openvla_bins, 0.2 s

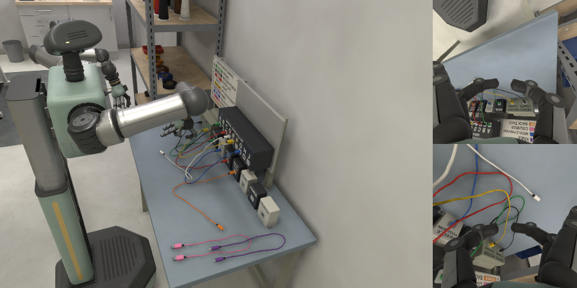R -166 -33 1497, -12 64 76, -98 -19 0, 19, tips 0 -19 129, 23 103 129, 0 17 130, -23 103 129. L -509 -203 1691, 29 85 44, 14 -50 86, 18, tips 0 19 129, 23 -101 131, 0 -17 130, -23 -96 135. Base. Camera 1020, 8 -81 -59

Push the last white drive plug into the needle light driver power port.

109 131 139 132 106 111 38 128 128 128 128 128 128 128 128 128 128 128 128 128 128 128 128 128 128 37 128 128 128 128 128 128 128 128 128 128 128 128 128 128 128
